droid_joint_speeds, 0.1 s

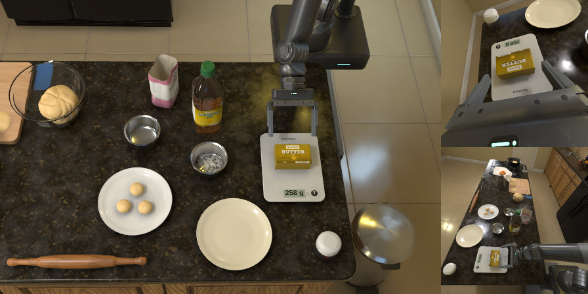R joints 29 6 8 135 127 23 37, 571 -133 1003, 82 1 -57, 2 -100 0, 110. Camera 1320 -388 2213, -50 4 -86, 2 100 3

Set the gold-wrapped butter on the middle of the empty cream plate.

[0.00, 0.00, 0.00, 0.00, 0.00, 0.00, 0.00, 0.00]
